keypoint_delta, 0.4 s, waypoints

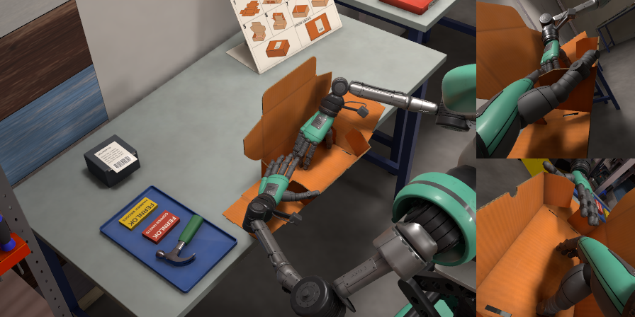R 151 1344 1347, -3 100 -1, -71 -3 -71, 96, tips 15 -10 123, 22 106 124, 4 106 125, -13 107 121, -28 104 102. L 56 1343 1198, 28 84 47, -25 54 -80, 81, tips 115 -52 52, 27 -143 97, 5 -153 102, -18 -145 97, -38 -124 84. Base. Camera 2140, -5 70 71, 100 6 0

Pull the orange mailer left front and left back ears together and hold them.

R498517500506494497519504511t501504501i500500500m501486502r500500500l500500500 L497505503517472539490530455t432446524i500499499m500499499r500500500l497502501 B500500500
